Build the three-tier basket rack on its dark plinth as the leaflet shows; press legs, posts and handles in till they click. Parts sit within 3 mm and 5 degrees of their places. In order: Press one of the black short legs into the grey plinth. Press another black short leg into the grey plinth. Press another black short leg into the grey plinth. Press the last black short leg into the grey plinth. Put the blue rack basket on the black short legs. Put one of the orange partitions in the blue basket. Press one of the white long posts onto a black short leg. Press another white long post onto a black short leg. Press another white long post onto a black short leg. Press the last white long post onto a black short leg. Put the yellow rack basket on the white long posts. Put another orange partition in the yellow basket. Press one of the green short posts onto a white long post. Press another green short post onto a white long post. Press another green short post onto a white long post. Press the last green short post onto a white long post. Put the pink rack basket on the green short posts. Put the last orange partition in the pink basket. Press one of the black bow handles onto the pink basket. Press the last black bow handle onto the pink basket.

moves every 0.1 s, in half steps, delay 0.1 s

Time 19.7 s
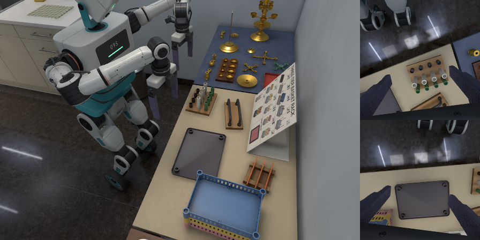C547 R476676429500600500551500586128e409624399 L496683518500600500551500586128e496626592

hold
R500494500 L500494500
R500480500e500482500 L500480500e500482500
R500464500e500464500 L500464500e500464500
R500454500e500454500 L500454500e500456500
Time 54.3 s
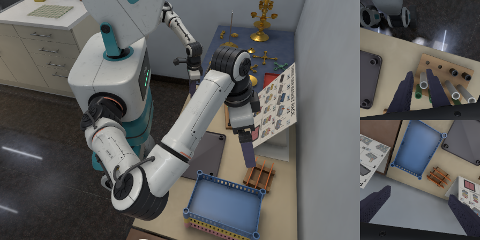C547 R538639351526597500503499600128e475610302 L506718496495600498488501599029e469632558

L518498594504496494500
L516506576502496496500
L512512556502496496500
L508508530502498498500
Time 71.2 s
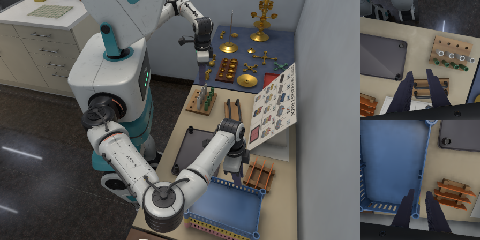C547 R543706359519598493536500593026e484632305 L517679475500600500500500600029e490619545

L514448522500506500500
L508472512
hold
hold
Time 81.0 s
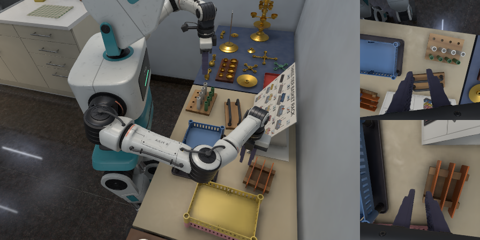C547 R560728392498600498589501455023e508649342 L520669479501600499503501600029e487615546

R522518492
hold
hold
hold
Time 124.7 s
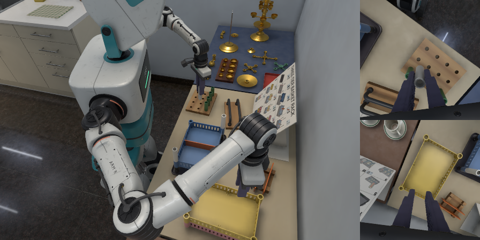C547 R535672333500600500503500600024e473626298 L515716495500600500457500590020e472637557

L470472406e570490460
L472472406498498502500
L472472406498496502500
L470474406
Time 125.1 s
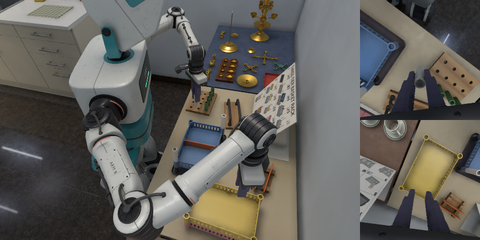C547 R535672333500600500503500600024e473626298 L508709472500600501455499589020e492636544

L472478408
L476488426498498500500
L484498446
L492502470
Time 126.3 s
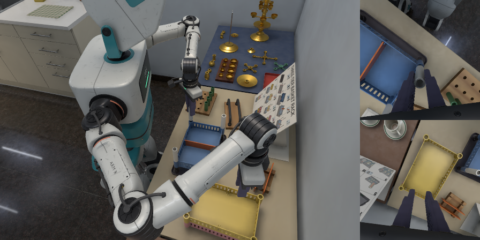C547 R535672333500600501503499600024e473626298 L502712454500600501454499589020e505639529

L498522502
L500524502
L498522500e500504500
L498520502
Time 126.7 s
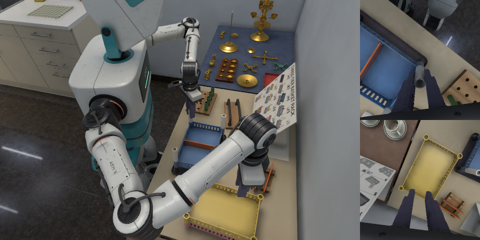C547 R535672333500600501503499600024e473626298 L502716454500600500454500589020e505641529

hold
hold
hold
R506516516500506496503 L500510502
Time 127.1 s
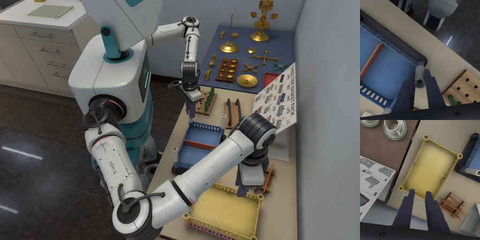C547 R535672333500600501503499600024e473626298 L502716454500600500454500589020e505641529

R512534532500512492500 L500504500500500500510
R514556540500514490500 L500502500
R514572546498516490500 L500498500
R514582548498516490500 L500482500
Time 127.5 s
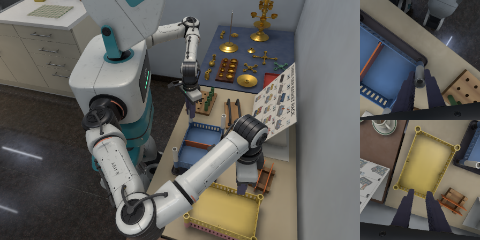C547 R538683341507600499514500599027e474630298 L502716454500600500454500589021e505641529

R514582548500516490500 L502462500
R514582546500516490500 L500452500
R514582546498516490500e524522516 L500450500
R514582544498516490500e528520520 L504446506500504500500
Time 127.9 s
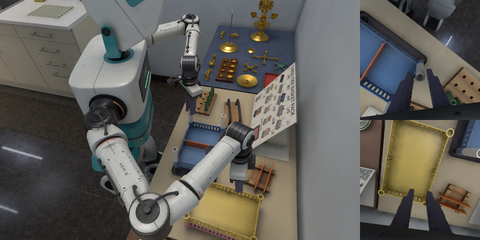C547 R541702352513599496526500597027e479636301 L502706454500600500454500589030e505636529

R512578542498516490500 L508442512500510502500
R508566532498512492500 L520432530502520502500
R506548520498508494500 L534424546500530500500
R504526508500504496500 L540428556500534500500
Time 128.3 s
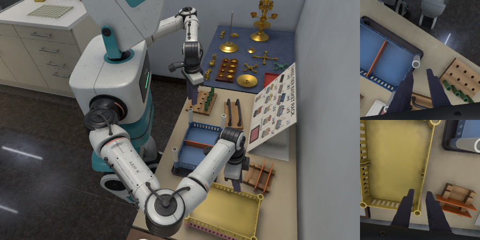C547 R543715358518598493535501594027e484640305 L505694459500600500464500593030e503631532

L542432562500534500500
L544434564502534500500
R500500500 L542438562502534500500
L534448550502530500500e476482520
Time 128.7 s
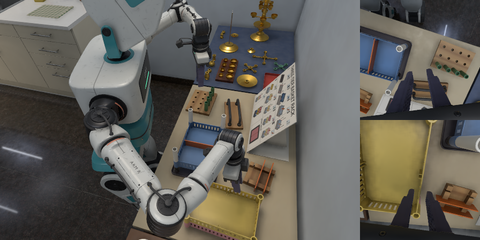C547 R544717359519598493536500593027e484641305 L515678472500600500489500599030e494626542

L526462538502522500500e484484512
L514480520502512500500
L506494506
hold
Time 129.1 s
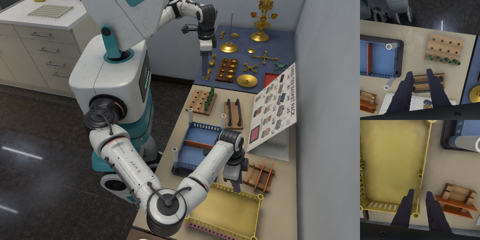C547 R544717359519598493536500593027e484641305 L520671479500600500503500600030e490623545

hold
R500522500
R498544500
R498552500
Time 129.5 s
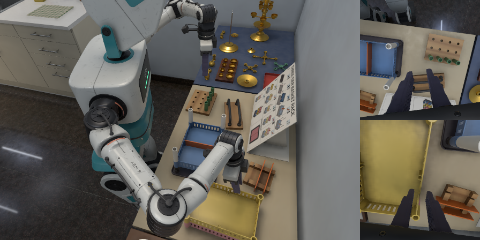C547 R543722359519598493536500593027e484643306 L520671479500600501503499600030e490623545

R500546500
R500538500
R500528500500498498500
R500516500
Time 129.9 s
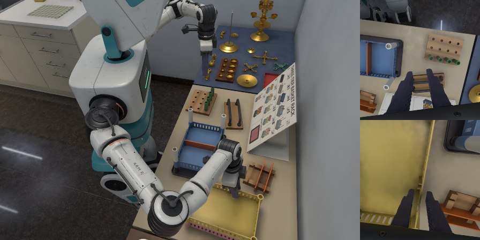C547 R543730359519598493535500594027e485646307 L520671479500600501503499600030e490623545

R500504500500500500500
hold
R500498500500500500473
R500500500
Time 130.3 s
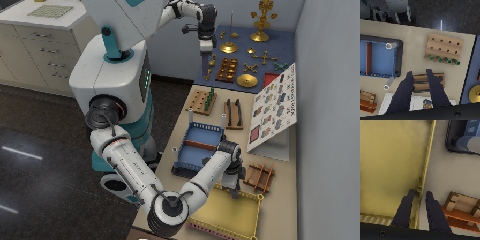C547 R543731359519598493535500594027e485647307 L520671479500600501503499600030e490623545

hold
hold
hold
hold
R500478500
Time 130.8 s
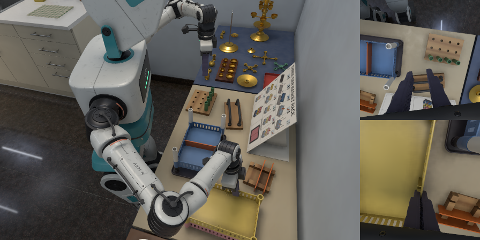C547 R543731359519598493535500594002e485647307 L520671479500600501503499600030e490623545

R500456500
R502436500
R500424502
R498408504498504500500
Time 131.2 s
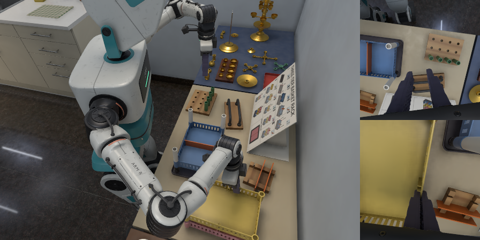C547 R543721359520598493535499594002e484642305 L520671478500600501503499600030e490623545

R496398506498508500500
R494406518500518502500
R490424532500528502500
R490452538498534500500
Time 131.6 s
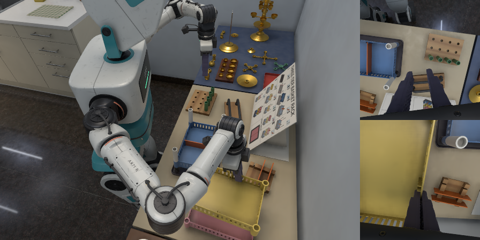C547 R542700362519598491545499589002e487635307 L520671478500600501503499600030e490623545

R488474538498536500500
R488486538500538500500e534488534
R488492538500536502500
R486492540500536502500
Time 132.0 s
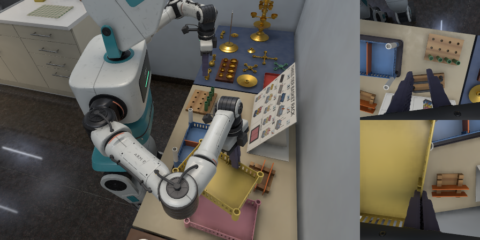C547 R540695370516598486568500573002e495633315 L520671478500600501503499600030e490623545

R486492540500536500500
R486492540500536500500
R486492540500536502500
R486492540500536502500e524476540
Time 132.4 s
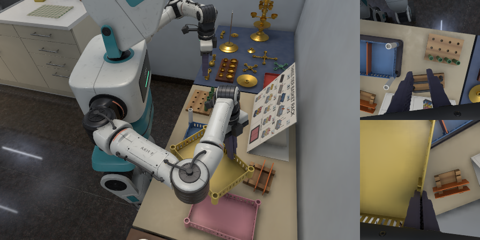C547 R537693379511598482586500552002e501633323 L520671478500600501503499600030e490623545

R486492540500536500500e520466536
R486490540500536500500e518462538
R486490540500536502500e518472540
R486492538500536502500e516484538
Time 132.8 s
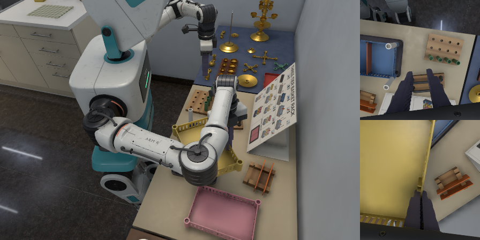C547 R535692387506598480596500529002e505627330 L520671479500600501503499600030e490623545

R486492540500536502500
R486492540500536500500
R486492542502538500500e510474538
R486494542502536500500e508474536
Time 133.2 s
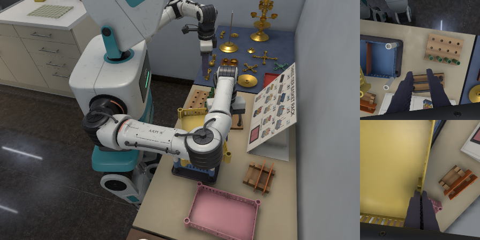C547 R532690396500598478600500501002e508624339 L520671479500600501503499600030e490623545

R488496538500534500500e508490532
R488504532500528502500e508502528
R492508524502522502500
R496506514
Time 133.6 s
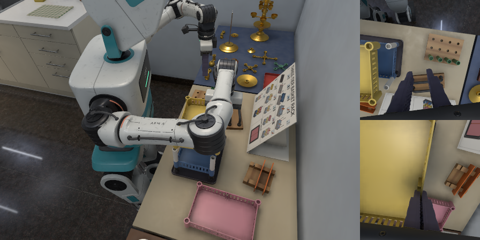C547 R529690404495598479597500475002e510621346 L520671479500600501503499600030e490623545

R498502504
hold
R500498500500502500500
R500498500
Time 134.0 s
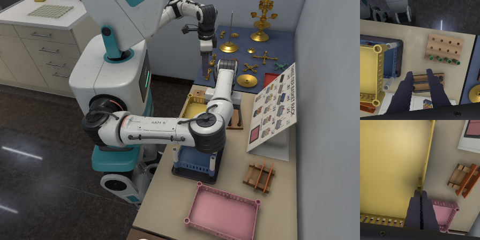C547 R529691406494598480596500471002e511622347 L520671479500600501503499600030e490623545

hold
R500502500
R498516498502500502500
R498532498
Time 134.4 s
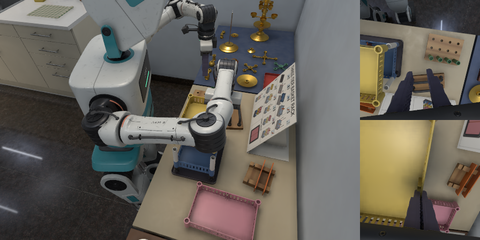C547 R529691406494598480595500470002e511622347 L520671479500600501503499600030e490623545

R498534498
R498526500
R498522500
R500520500
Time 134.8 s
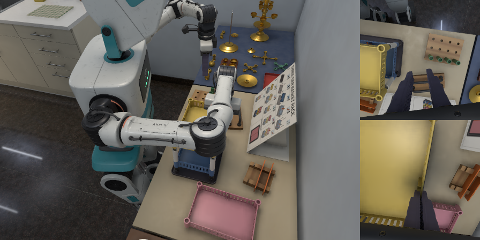C547 R528698405493598480595500470002e511625347 L520671479500600501503499600030e490623545

R500518500
R500514500
R500508500
hold
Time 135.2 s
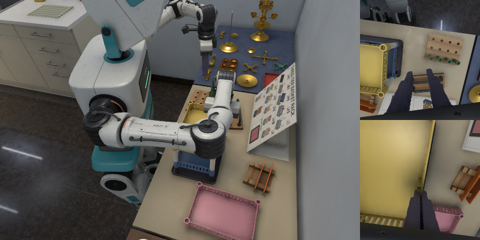C547 R528702405493598480595500470002e511627347 L520671479500600501503499600030e490623545

hold
R500502500502500500525
hold
hold
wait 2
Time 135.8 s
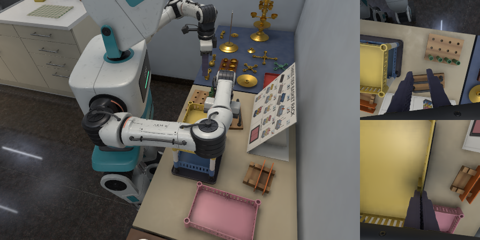C547 R528702405493598480595500470008e511627347 L520671479500600501503499600030e490623545

hold
R500496500
R500480500
R500462500
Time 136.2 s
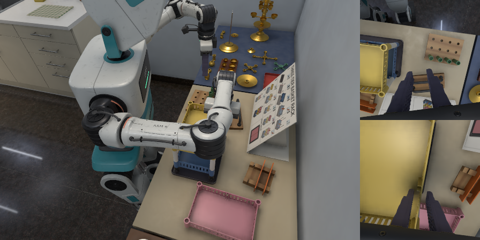C547 R528701405493598481595501470027e511627347 L520671479500600501503499600030e490623545

R500454500
R504454500500502500496
R522462490502504500500
R542476482506506498500
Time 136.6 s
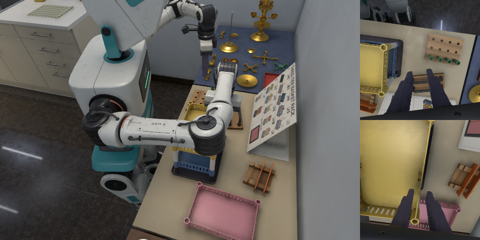C547 R530691405493598482595500469027e511622346 L520671479500600501503499600030e490623545

R560512474508508496500
R568550470508508496500
R570568468508508496500
R570570470508508496500
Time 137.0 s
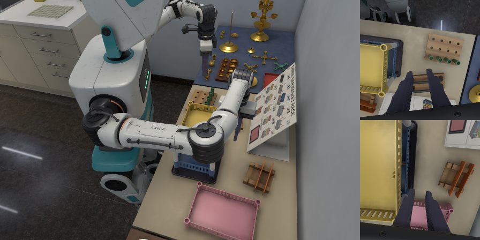C547 R544699398494599488593501463023e510627341 L520671479500600501503499600030e490623545

R570572470508508496500
R570572472508506496500
R568570472508506494500
R568570470506508494500
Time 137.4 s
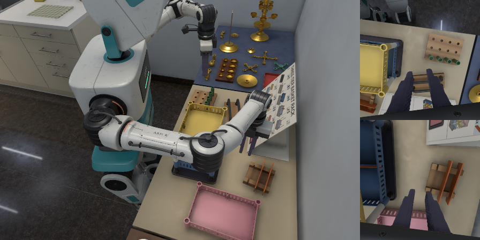C547 R557712392495600494591501458023e510634341 L520671479500600501503499600030e490623545

R568572472506508494500
R564570474508506494500
R550560480506504494500
R532546488504504496500
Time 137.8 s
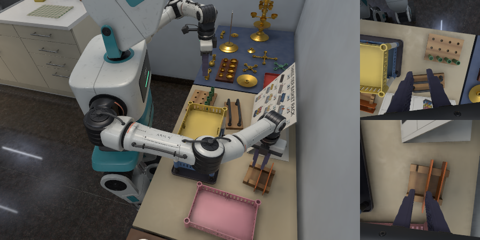C547 R571728386498600499588501453023e511643346 L520671479500600501503499600030e490623545

R516526496
hold
hold
hold
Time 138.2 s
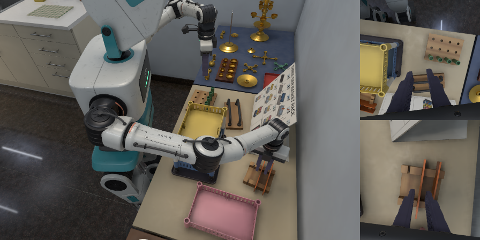C547 R574732385499600500588501452023e511647349 L520671479500600501503499600030e490623545

R502520500500500498500
R502540500
R500546502
R502540502
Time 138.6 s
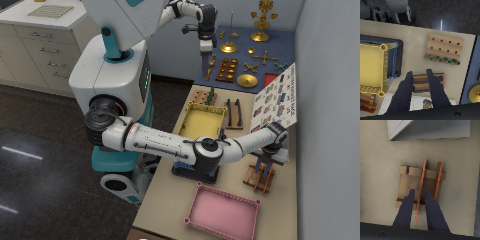C547 R574738385500600500588500452023e510649350 L520671479500600501503499600030e490623545

R500534500
R500526500
R500514500
hold
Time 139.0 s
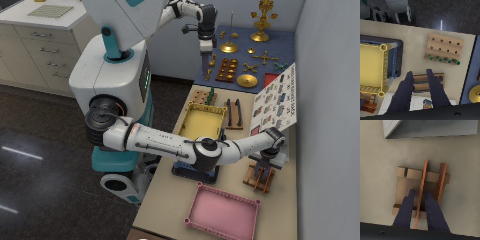C547 R574745385500600500588500452023e510653353 L520671479500600501503499600030e490623545

hold
R500500500500500500477
hold
R500500500
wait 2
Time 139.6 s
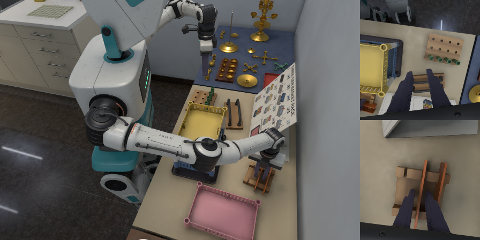C547 R574745385500600500588500452013e510654353 L520671479500600501503499600030e490623545

hold
hold
hold
R500478500
R500458500
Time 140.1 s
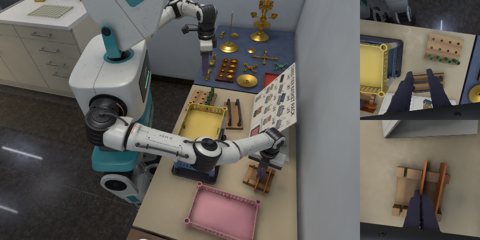C547 R574743385500600500588500452003e510653352 L520671479500600501503499600030e490623545

R500446498500498500500
R500442500500492500500
R500424500500486500500
R498406502500480500500
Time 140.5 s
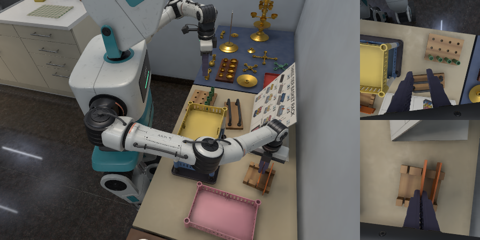C547 R574732385501600500590499456003e511648349 L520671479500600501503499600030e490623545

R500398500500478502500
R500396500500476502500
R496396502500474502500
R488400506500472500500
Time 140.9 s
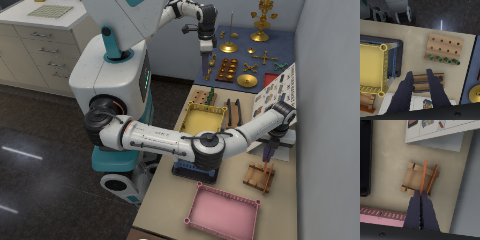C547 R574706385501600500597499475003e511634344 L520671479500600501503499600030e490623545

R478416512500470500500
R466436518500466502500
R456458522500464502500
R450476526500464502500e492480482
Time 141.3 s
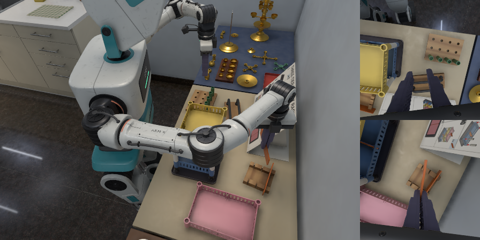C547 R569692388501600500600499497003e510628341 L520671479500600501503499600030e490623545

R446486528500466502500
R444492530500466500500
R442494530500464500500
R442494530500464502500
